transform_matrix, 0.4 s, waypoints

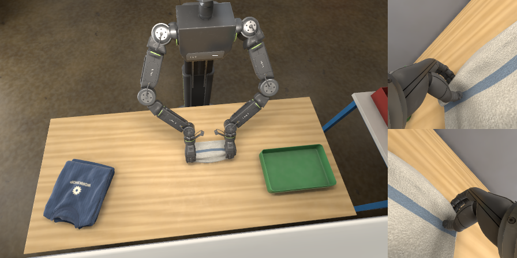R 524 -104 22, 3 0 -100, 100 0 3, 29, tips 12 17 104, 18 60 106, 3 57 105, -10 54 103, -24 75 91. L 525 105 22, 2 0 -100, -100 0 -2, 29, tips 13 -16 105, 17 -58 106, 4 -56 105, -11 -55 103, -23 -54 92. Base. Camera 967 -158 1320, -44 6 -90, 10 99 1
right matrix: 0.002 1.000 0.026 0.524 1.000 -0.002 -0.003 -0.104 -0.003 0.026 -1.000 0.022; gripper: 0.029; thumb: 0.012 0.017 0.104; index: 0.018 0.060 0.106; middle: 0.003 0.057 0.105; ring: -0.010 0.054 0.103; little: -0.024 0.075 0.091
left matrix: 0.002 -1.000 0.017 0.525 -1.000 -0.002 0.001 0.105 -0.001 -0.017 -1.000 0.022; gripper: 0.029; thumb: 0.013 -0.016 0.105; index: 0.017 -0.058 0.106; middle: 0.004 -0.056 0.105; ring: -0.011 -0.055 0.103; little: -0.023 -0.054 0.092
base: 0.000 0.000 0.000

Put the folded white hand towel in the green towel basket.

right matrix: 0.003 1.000 0.024 0.517 1.000 -0.003 -0.004 -0.104 -0.004 0.024 -1.000 0.020; gripper: 0.008; thumb: 0.013 0.022 0.104; index: 0.018 0.052 0.105; middle: 0.003 0.049 0.106; ring: -0.010 0.044 0.102; little: -0.023 0.075 0.091
left matrix: 0.002 -1.000 0.015 0.519 -1.000 -0.002 0.001 0.105 -0.001 -0.016 -1.000 0.020; gripper: 0.012; thumb: 0.013 -0.025 0.105; index: 0.017 -0.047 0.105; middle: 0.004 -0.049 0.105; ring: -0.011 -0.045 0.102; little: -0.023 -0.045 0.092
